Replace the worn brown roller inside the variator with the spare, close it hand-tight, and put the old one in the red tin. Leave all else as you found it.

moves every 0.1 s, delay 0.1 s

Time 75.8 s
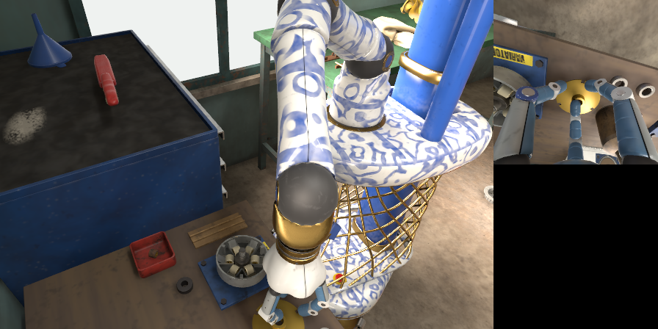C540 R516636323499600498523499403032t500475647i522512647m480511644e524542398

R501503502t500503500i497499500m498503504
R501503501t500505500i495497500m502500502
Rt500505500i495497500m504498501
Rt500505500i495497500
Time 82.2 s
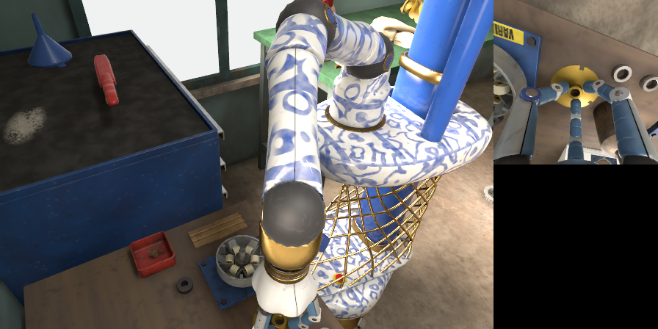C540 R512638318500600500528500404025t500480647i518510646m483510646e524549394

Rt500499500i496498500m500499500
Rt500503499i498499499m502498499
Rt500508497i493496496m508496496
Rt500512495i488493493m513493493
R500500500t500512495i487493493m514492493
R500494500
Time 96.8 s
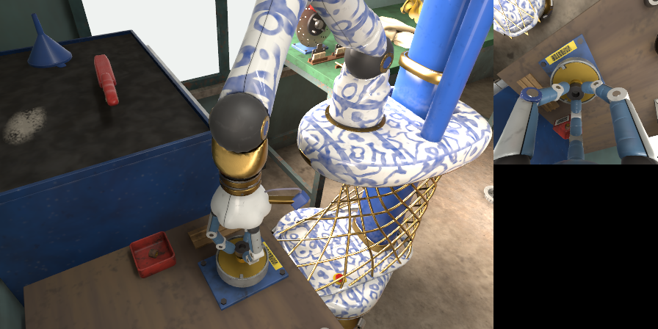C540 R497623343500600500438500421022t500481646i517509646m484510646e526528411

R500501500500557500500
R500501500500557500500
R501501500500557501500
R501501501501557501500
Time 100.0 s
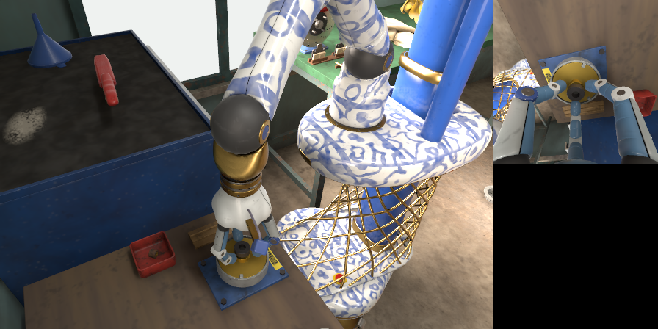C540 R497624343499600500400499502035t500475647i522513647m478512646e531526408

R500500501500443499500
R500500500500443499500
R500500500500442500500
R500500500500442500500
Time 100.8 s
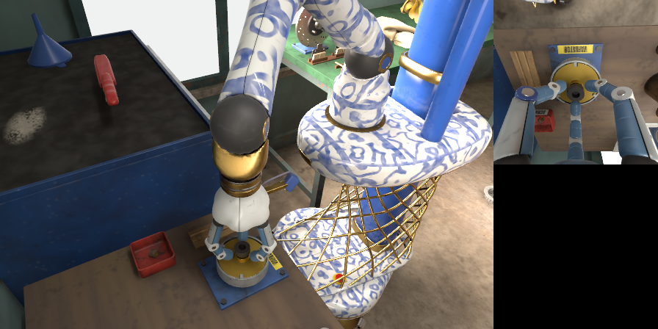C540 R497624343500600500516500401035t500475647i522513647m478512646e520531415

R500500500500443500500
R500500500500443500500
R501500500500443500500e486510508
R500500500500443499500
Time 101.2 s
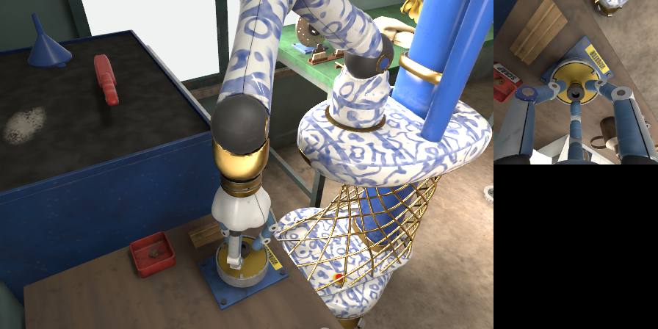C540 R497624343500600500580500440035t500475647i522513647m478512646e516533417

R500500500500443499500
R500500500500443500500
R500500501500442500500
R500500500500442500500
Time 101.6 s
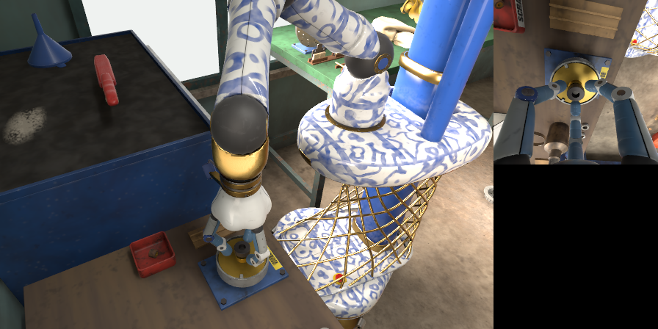C540 R497624343500600500597500522035t500475647i522513647m478512646e511538419

R500500500500443500500e489513506
R500500500500443499500
R500500500500447499500t500503500i497498500m502499500
R500500500500467500500t500505500i495497500m504498500
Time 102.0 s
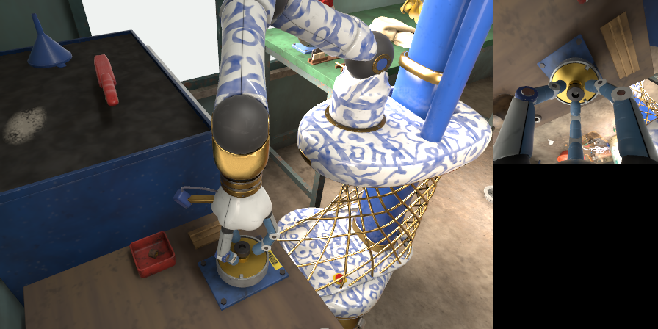C540 R497624343500600500536500593035t500475647i522512647m478512646e505545422

R500500500500489500500t500505500i495497500
Rt500505500i495497500m504498500
Rt500501500i497498500m504498500
Rt500502499i496498498m502499499
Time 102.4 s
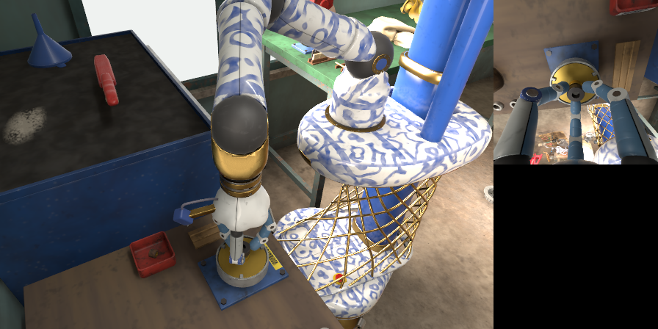C540 R497624343500600500517500599026t500480647i518510648m482510647e505545422

Rt500506497i492496496m506496497
Rt500509496i488493494m510494495
Rt500509496i488493494m511494495
hold
Ri488494494m510494495
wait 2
R500499500500524500500
R500499500500548500500
R500499500500557501500e508489498
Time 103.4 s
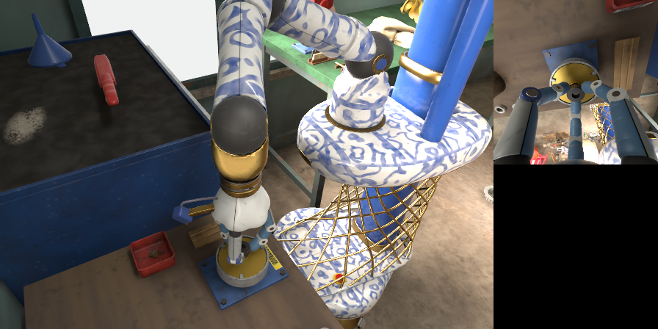C540 R497624343500600501541499591023t500481646i517509647m483510646e507543421

R500499500500557501500
R500499500500558501500
R500499500500558500500
R500499500500558500500
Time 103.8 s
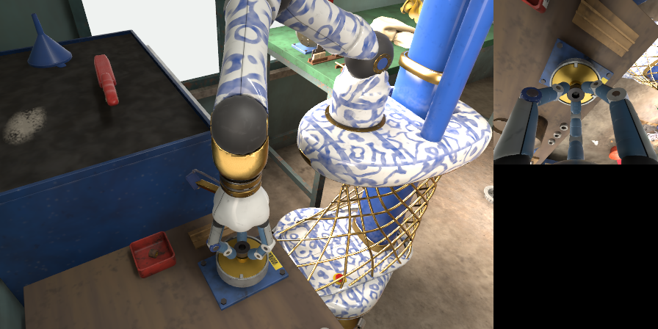C540 R497624343500600500593500538023t500481646i517509647m483510646e510539420

R500499500500557501500
R500499500500557501500
R500499500500557500500m509493495e510492495
R500500500500557500500
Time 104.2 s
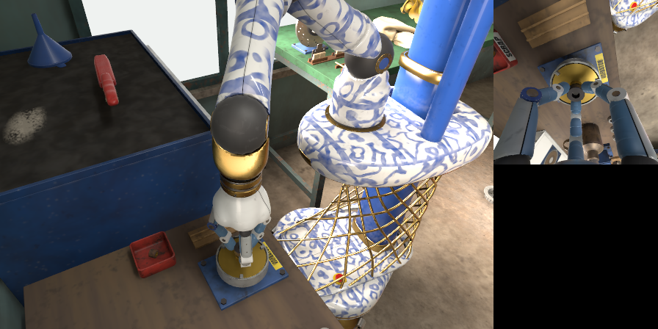C540 R497624343500600500583500444023t500481646i517509647m483510646e516533417

R500500500500558501500
R500499500500557501500
R500499500500557500500
R500499500500557500500
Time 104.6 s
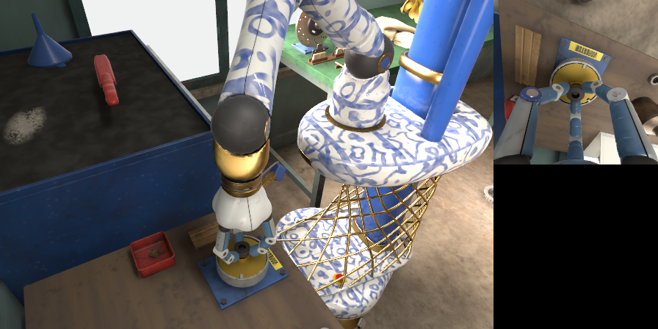C540 R497624343500600500509500400023t500481646i516509647m483510646e522530413

R500499500500557500500e510496494
R500499500500558500500
R500499501500557501500
R500499501501558501500
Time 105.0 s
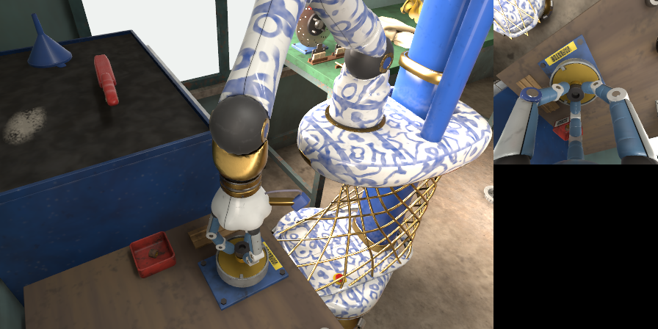C540 R497624343500600500438500422023t500481646i516509647m482510646e526528411

R500499501500557500500
R500499501500557500500
R500499501500557501500
R500500501501557501500
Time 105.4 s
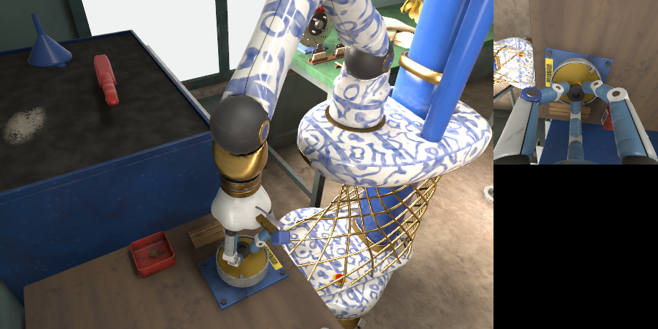C540 R497624343500600500400500498023t500481646i517509647m483510646e531526408

R500499501501558500500
R500499501500558500500e509499494
R501499501500557501500
R501499501501557501500
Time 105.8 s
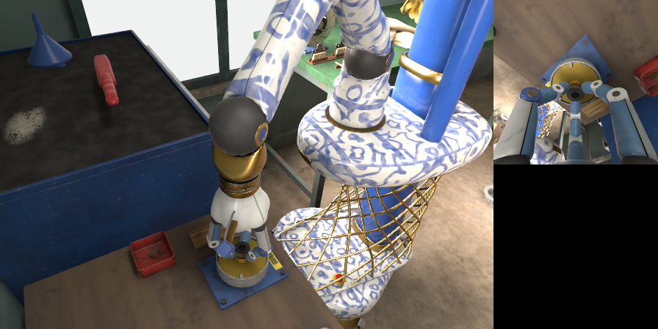C540 R497624342500600500434500575023t500480646i516509647m482509646e536526404

R501499500501557501500
R500499500500557501500
R500499500500553500500t500506498i491496496m507495497
R501499500500532500500t500502499i497498499m503498499
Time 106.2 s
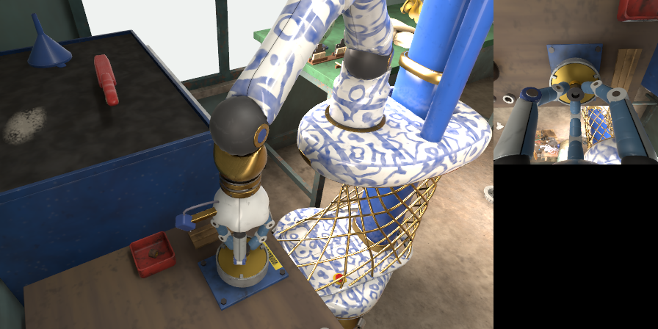C540 R497624343500600500516500599023t500480646i516509647m482509646e542526401

R501499500500512500500t500499500i501500500m499500500
Rt500499500m499500500
R500500500t500498500i501501500m498501500
Rt500498500i501501500m498501500
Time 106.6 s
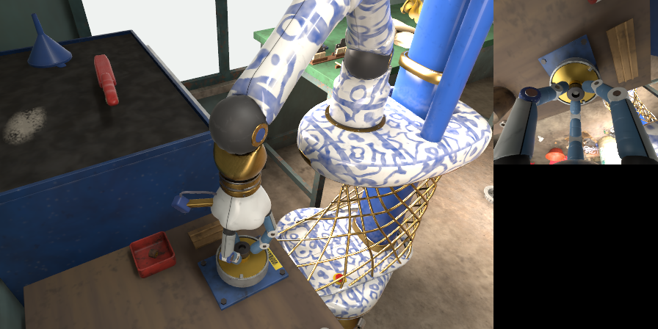C540 R497624342500600500544500590028t500478647i519510647m481510646e543526399

Rt500497500i502502500m497502500
Rm499501500
Ri503502500
Ri502501499
R500500500500496500500m499501500
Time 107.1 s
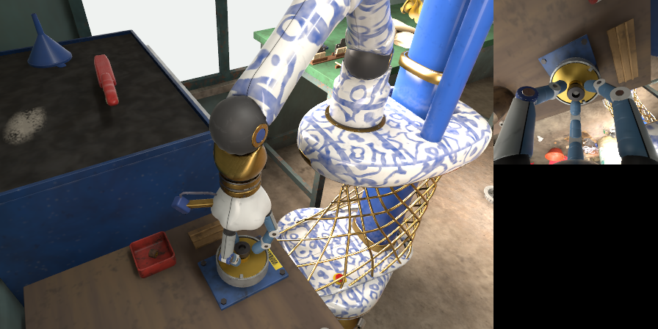C540 R497624342500600500544500590033t500475647i521512647m479512646e543526399

R500500500500475500500
R500500501500454500500t500499500
R500499501500445500500
R500499500500442500500e486499510
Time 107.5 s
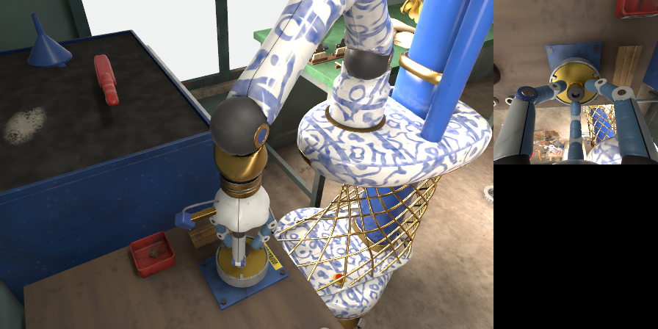C540 R497624343500600500498500600035t500475647i522512646m478512646e541526401

R500499500500442499500
R499500500500443499500
R500500500499443499500
R500500500499443499500
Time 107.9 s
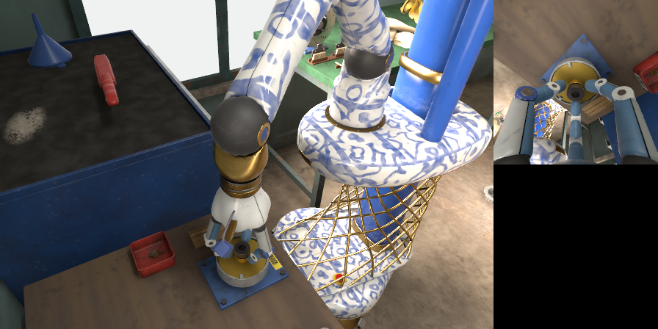C540 R497624343500600500416500554035t500475647i522512646m478513647e535526405

R500499501500443499500
R500500500500443499500
R500500500500442499500
R500500500500443500500
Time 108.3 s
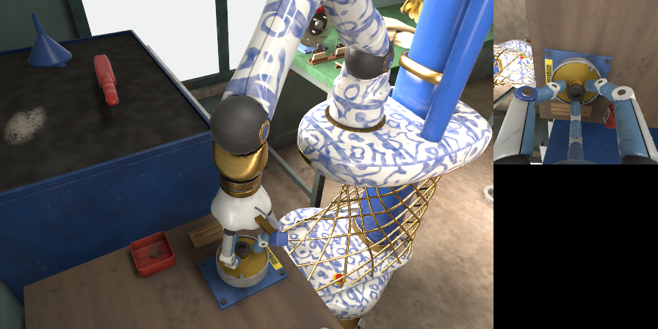C540 R497624343500600500402500480035t500474647i522512646m478513647e531527408

R501500500500443500500
R500500500500443499500e485505509
R500500500500443499500
R500500500500443499500
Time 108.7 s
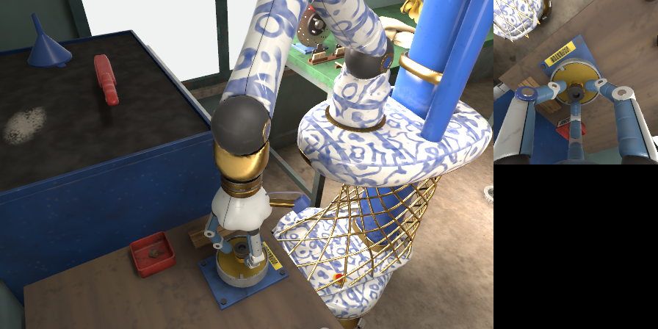C540 R497624343500600500452500412035t500474647i522512646m478513647e526528411

R500499500500443499500
R500500500500442499500
R500500501500442500500
R500500501500443500500e486509509
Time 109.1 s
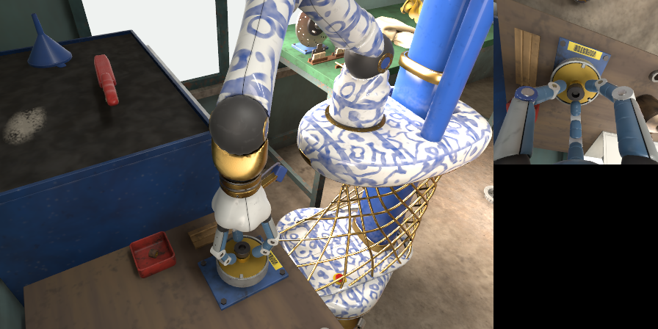C540 R497624343500600500547500412035t500474647i522512646m478513647e519531415

R500500500500443499500
R500500500500443499500
R500499500500443500500
R500500500500443500500
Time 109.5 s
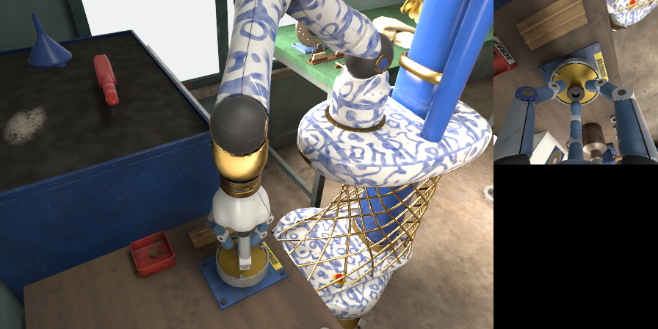C540 R497624343500600500595500469035t500474647i522512646m478513647e514535418

R500500500500443499500
R500500500500443499500
R500500500499443500500e487513507
R500500500499442500500
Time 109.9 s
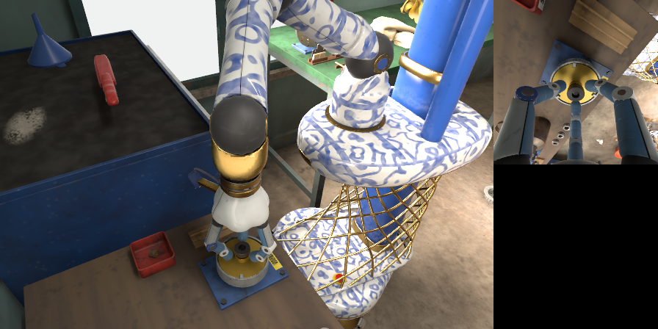C540 R497624343500600500579500562035t500474647i522512646m478513647e508541421

R500500500500443500500
R501500500500447500500t500503500i498499500m502499500
R500500501500467500500t500505500i496498500m504498500
R500500501500489500500t500505500m504498500
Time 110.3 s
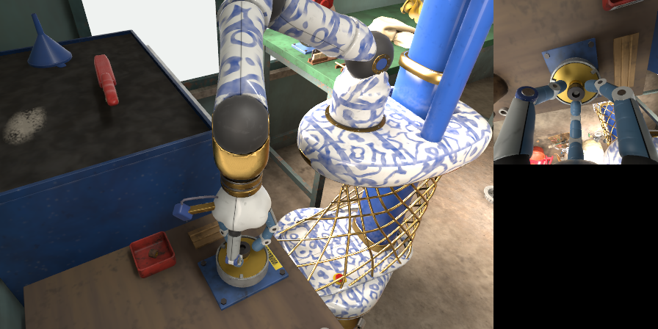C540 R497624343500600500521500598033t500476647i521512646m479512647e505544422

Rt500505500i496498500m504498500
R500499499500500500500t500501500i496498500m504498500
Ri496498500m504497500
R500500500t500503499i498499499m503498499
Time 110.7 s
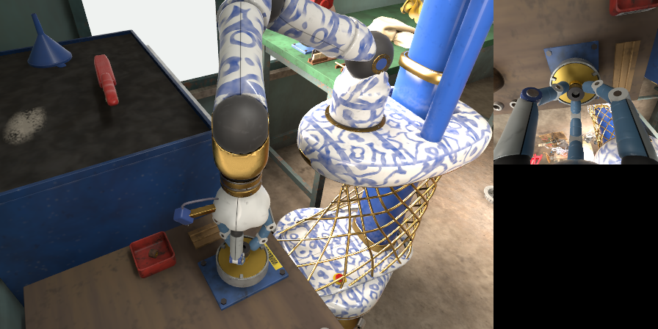C540 R497624343500600500517500599025t500480647i517510647m482510647e505545422

Rt500507498i494497497m507496497
Rt500510496i490494495m511494494
Rt500510496i489494495m512493494
hold
Ri490494495
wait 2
R500500500500524500500
R500500501500549500500e506492497
R500500501500557500500
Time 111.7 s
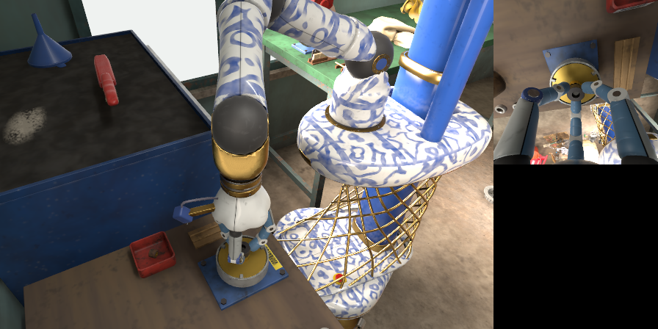C540 R497624343500600500541500591023t500481647i517509646m484511647e506543421

R500500500500557500500
R500500500500558500500
R500500500500558500500
R500500501501557501500i488496495m509492495e510490495
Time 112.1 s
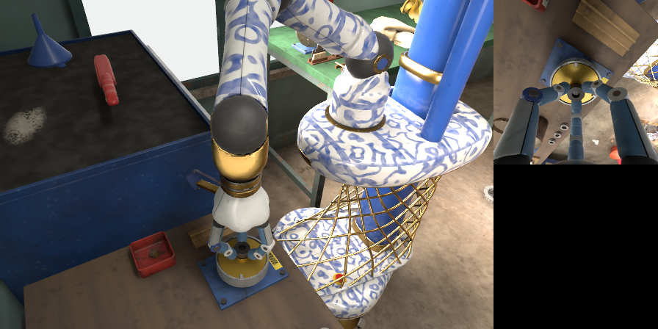C540 R497624343500600500593500537022t500481647i517509646m484511647e510539420

R500500501501557500500
R500500500500557500500
R500500500500558501500
R501500500500558501500
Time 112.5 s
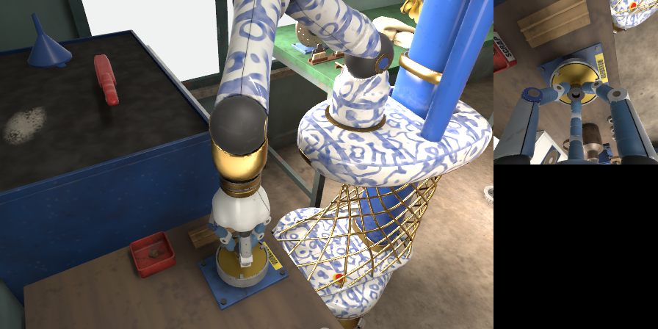C540 R497624343500600500588500453023t500481647i516510646m483510647e515535417

R500500500500557500500
R500500500500557500500
R500500500500558500500
R500500500500558500500e510495494
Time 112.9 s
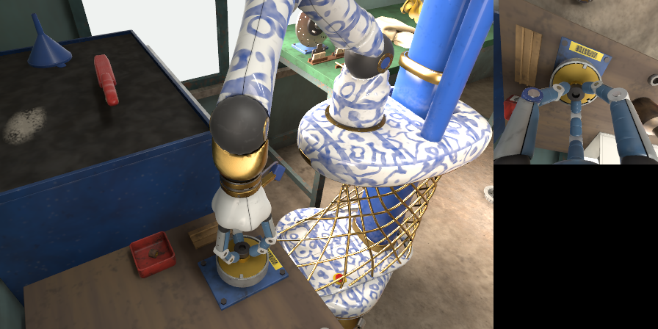C540 R497624343500600500510500400022t500481647i516510646m483510647e522530413

R500500500500557500500
R500500500500557501500t500509496m511493494
R500500500501557501500
R500500500500558500500
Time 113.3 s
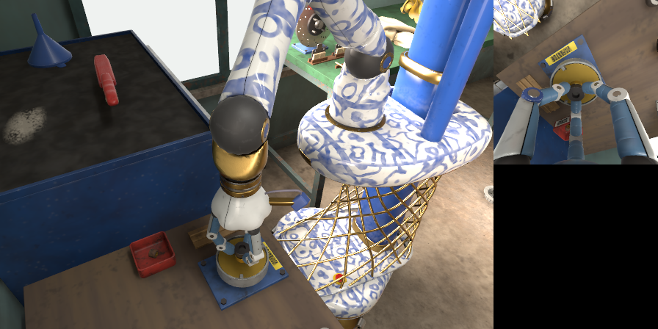C540 R497624343500600500430500429022t500481647i516510646m483510647e527528410

R500500500500557500500
R500500501500558501500
R500500500500557501500
R500500501500557500500e509499494
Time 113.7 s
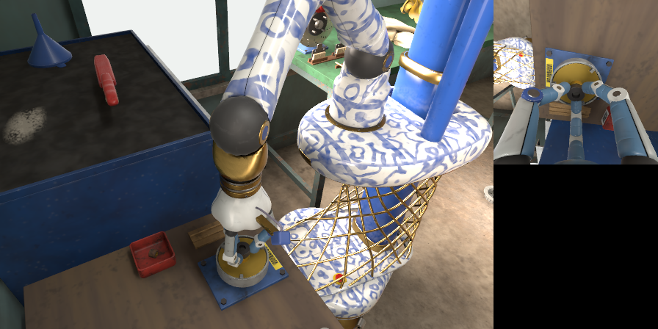C540 R497624343500600500400500509022t500482647i517510646m484511646e533526407

R500500501501557500500
R500500501501557501500
R500500500501558501500i489496495m509493495
R500500501500557501500
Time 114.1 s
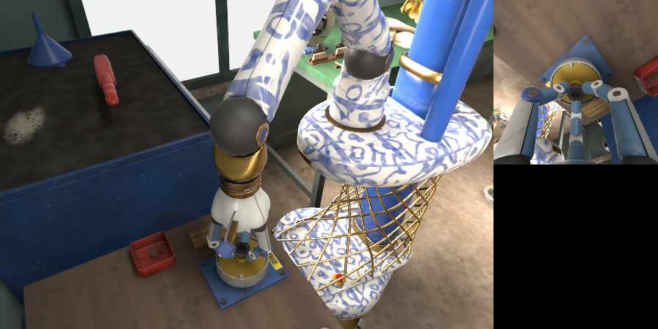C540 R497624343500600500434500575022t500481647i517510646m484510646e536526404

R500500501500557501500
R500500501500558501500
R500500500501553500500t500507497i491497497m507495497
R501500500501533500500t500502499i497499499m503498499
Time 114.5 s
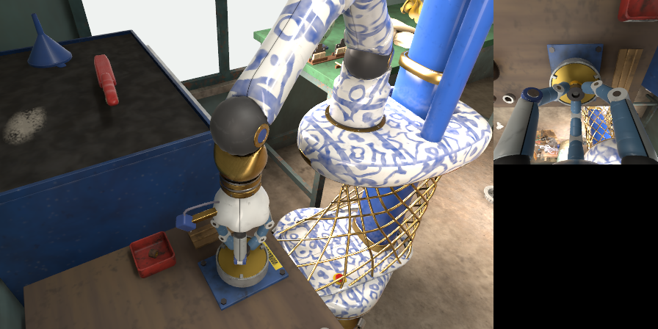C540 R497624343500600500516500599022t500481647i516510646m483510646e542526401

Rt500499500i501500500m500501500
R500500501500501500500t500499500i501501500m499501500
R500500500500500500500t500498500i501501500m498501500
R500500500t500498500i502502500m498501500
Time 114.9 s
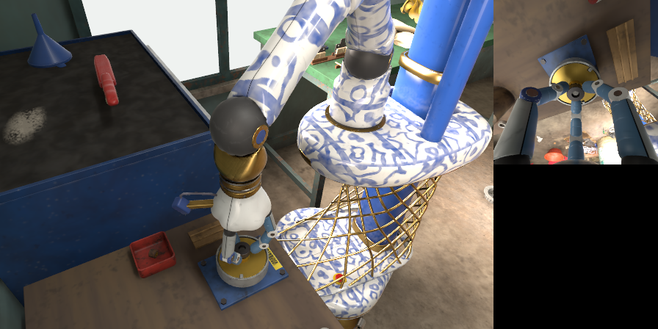C540 R497624343500600500544500590027t500479647i518510647m482511647e543526399

Rt500496500i503502500m496502500
Rm497501500
hold
hold
R500500500500496500500
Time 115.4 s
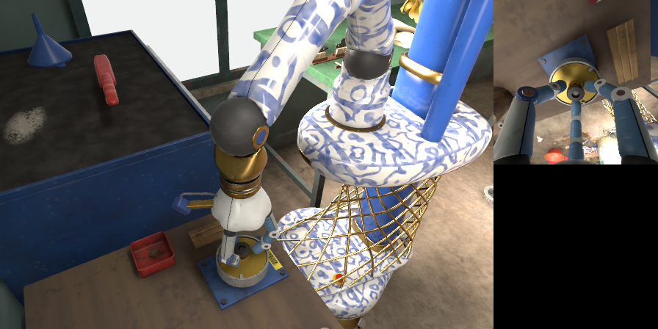C540 R497624343500600500544500590034t500475647i521512647m479513647e543526399

R500500500500476500500i501500500e492499506
R500500501500454500500
R500499501500444499500
R500499500500443499500
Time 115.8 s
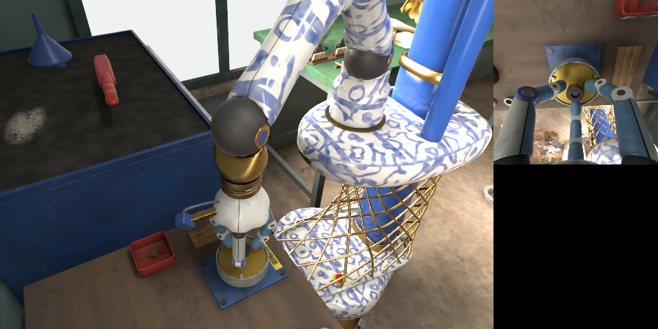C540 R497625343500600501487499599034t500475647i522512647m479513647e539526402

R500500500499443499500
R500500500499443499500
R500500500500442499500
R500500500500442500500
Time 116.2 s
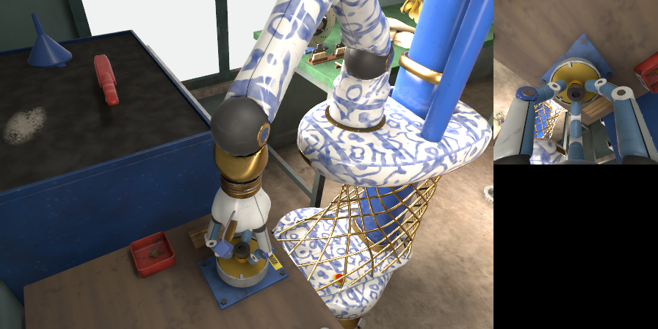C540 R497625343500600500422500563034t500475647i522512647m479513647e536526405

R500500500499442499500
R500500500500443499500
R500500500500443499500
R500500500500443499500e485504510
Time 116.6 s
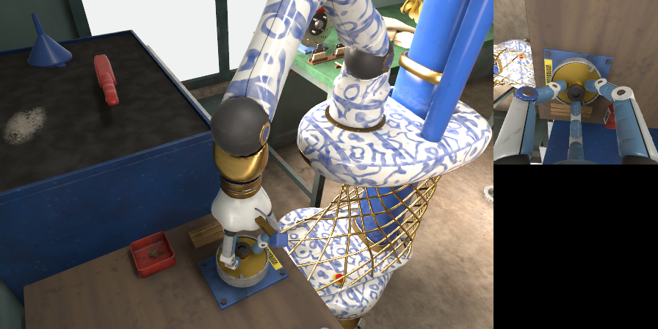C540 R497625343500600500402500480034t500475647i522512647m479513647e531527408

R500499501500443500500
R500500500500443500500
R501500500500443499500
R500500500500443499500
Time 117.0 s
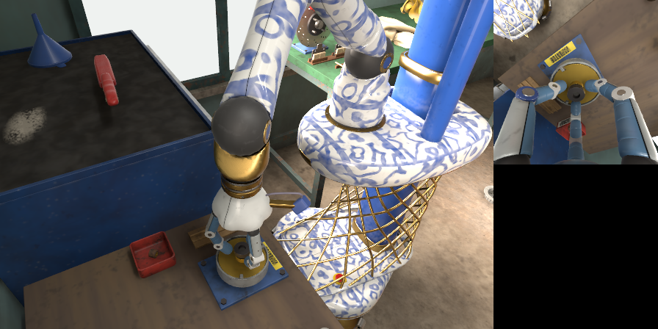C540 R497625343500600500452500412034t500475647i522512647m479513647e525528411

R500500500500443499500
R500500500500443499500
R499500500500443500500
R500500500500443500500e486509508
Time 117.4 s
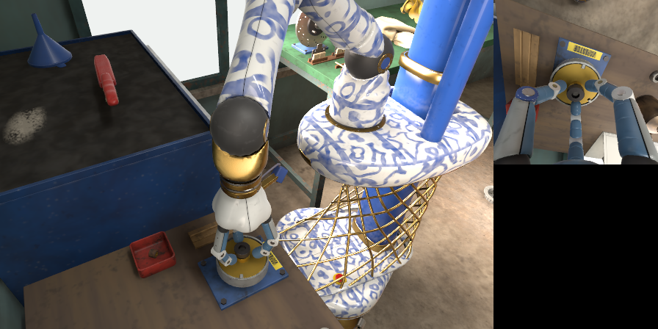C540 R497625343500600500537500407034t500475647i522512647m479513647e520531414

R501500500500443499500
R500500500500443499500
R500500500500443500500
R500500500500442500500
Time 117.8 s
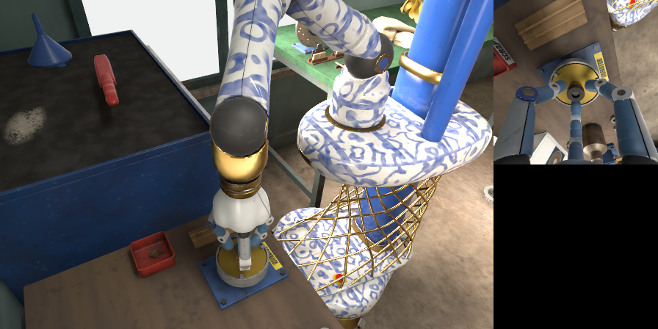C540 R497625343500600500598500479034t500475647i522512647m479513647e513536418

R500500501500443500500
R500500501500443500500e487512507
R500500500500443499500
R500500500500443499500
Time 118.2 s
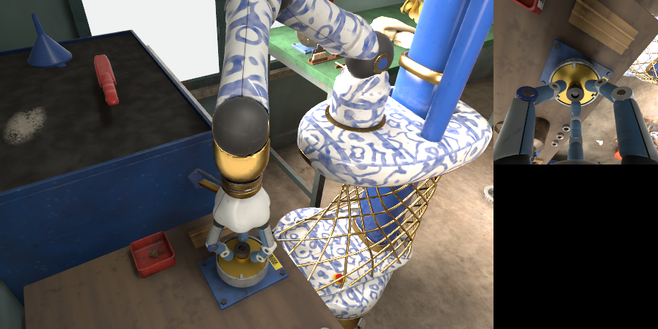C540 R497625343500600500585500553034t500475647i522512647m479513647e509540420

R500500500500442500500
R500500500500447500500t500504500i497499500m503498500
R500500500500468500500t500506500i495498500m505497500
R500500500500489500500t500506500
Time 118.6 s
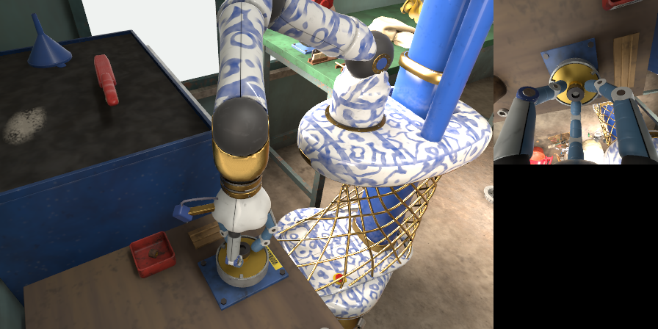C540 R497625343500600500519500598029t500478647i520511647m481511647e505545422

Rt500506500i495497500m505497500
Rt500501499i495497499m500500499
Rt500504498i497498498m504497498
Rt500507496i493496496m508495496
Rt500509497i493496496m510494496
hold
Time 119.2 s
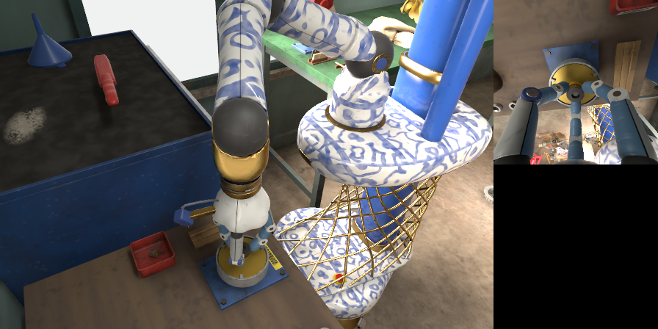C540 R497625343500600500517500598024t500481647i517510647m483510647e505545422

Rm508494496
Ri492496497
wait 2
R500499501500522500500t500511495i488493494m512492494e501498500
R500499500500545500500t500512494i487492493m513491493
R500500500500554500500t500513494i486492492m515490492
R501499501500554500500t500514493i484492491m516488490
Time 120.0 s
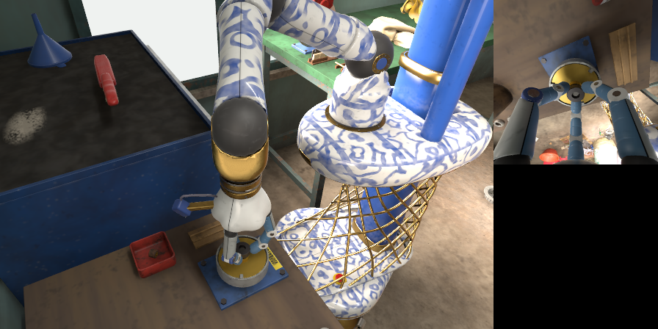C540 R497625343500600500549500587023t500481647i517509646m483511647e506544421

R501499500500555501500t500515493i482491490m518487489
R500499500500555501500t500516492i481491490m518486489
R500499500500554500500e509492497
R500499500500554500500i481492490
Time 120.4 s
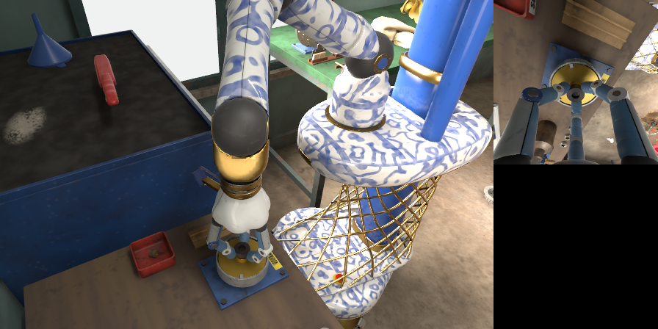C540 R497625343500600500597500523022t500481647i517509646m484511646e511538419

R500499500500554500500
R500499500500554501500
R500499500500555501500
R500499500500554500500
